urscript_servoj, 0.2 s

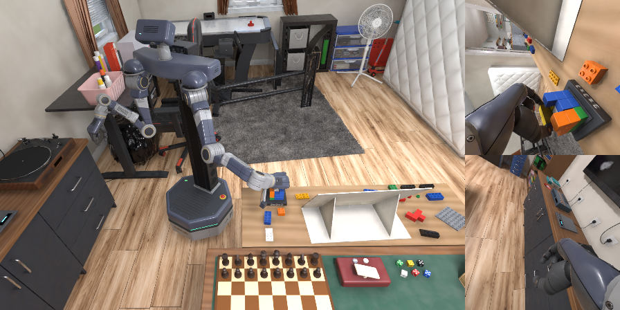R joints -6 12 34 131 11 -109 -23, 380 -281 162, 0 0 -100, 100 0 0, 16, tips 15 25 124, 15 69 125, 7 43 74, -10 40 66, -21 39 60. L joints 54 51 25 44 -73 -92 30, 137 703 84, -60 -35 -72, 49 -87 1, 24, tips 15 -20 124, 15 -74 125, 6 -45 63, -10 -43 56, -22 -41 51. Torso joints 560. Base. Camera 987 1027 1021, -64 -44 -64, -53 85 -5
servoj([-0.1052, 0.2181, 0.5868, 2.2919, 0.1843, -1.8954, -0.3953]) # right
rq_move(213) # right
set_thumb([0.015, 0.025, 0.124]) # right
set_index([0.015, 0.069, 0.125]) # right
set_middle([0.007, 0.043, 0.074]) # right
set_ring([-0.010, 0.040, 0.066]) # right
set_little([-0.021, 0.039, 0.060]) # right
servoj([0.9494, 0.8877, 0.4315, 0.7720, -1.2750, -1.6082, 0.5321]) # left
rq_move(190) # left
set_thumb([0.015, -0.020, 0.124]) # left
set_index([0.015, -0.074, 0.125]) # left
set_middle([0.006, -0.045, 0.063]) # left
set_ring([-0.010, -0.043, 0.056]) # left
set_little([-0.022, -0.041, 0.051]) # left
set_torso([0.560])
set_base([0.000, 0.000, 0.0000])

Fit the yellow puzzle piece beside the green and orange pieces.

rq_move(212) # right
set_middle([0.007, 0.043, 0.075]) # right
servoj([0.9505, 0.8857, 0.4315, 0.7708, -1.2746, -1.6056, 0.5339]) # left
rq_move(191) # left
set_thumb([0.014, -0.019, 0.124]) # left
set_ring([-0.010, -0.044, 0.055]) # left
set_little([-0.021, -0.041, 0.052]) # left
